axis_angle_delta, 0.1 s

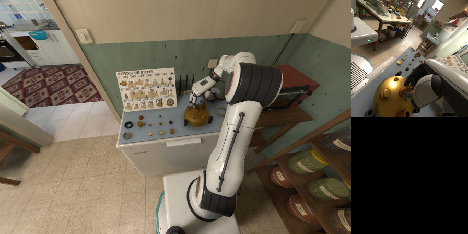R 561 -90 149, -1 0 -100, -9 100 0, 13, tips 22 49 176, 33 84 178, 9 82 178, -14 61 79, -31 59 72. Base. Head -8 50. Camera 18 145 708, 64 -9 -77, -14 -99 0

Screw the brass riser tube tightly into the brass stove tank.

position: 0.0 0.0 -0.6; gripper: 0.0; thumb: 0.1 1.1 -0.3; index: -0.1 -0.6 -0.2; middle: 0.0 -0.4 -0.1; ring: 0.0 0.0 0.0; little: 0.1 0.0 0.0
base: 0.0 0.0 0.0
